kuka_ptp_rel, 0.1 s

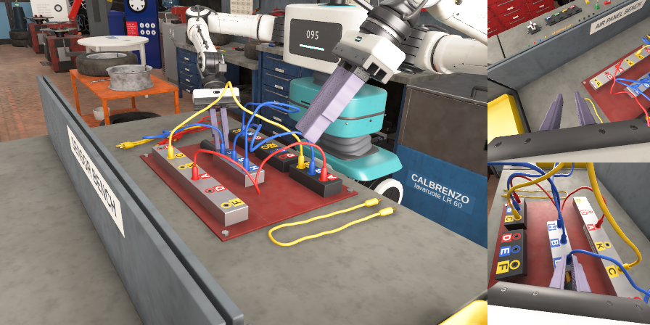R joints 99 53 -116 128 77 -32 9, 400 -51 941, 22 61 -76, 94 -35 -1, 13. L joints 110 85 -85 109 99 -78 2, 480 384 1134, 52 -23 -82, -41 -91 0, 30. Torso joints 386. Base. Camera 890 839 1342, -49 -77 -41, -85 53 1

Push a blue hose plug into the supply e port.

R: PTP_REL {A1 0.29, A2 0.54, A3 0.48, A4 0.52, A5 0.12, A6 0.15, A7 -0.01}
R: GRIP(0.0)
L: PTP_REL {A1 0.04, A2 0.15, A3 0.04, A4 0.14, A5 0.03, A6 -0.02, A7 0.00}
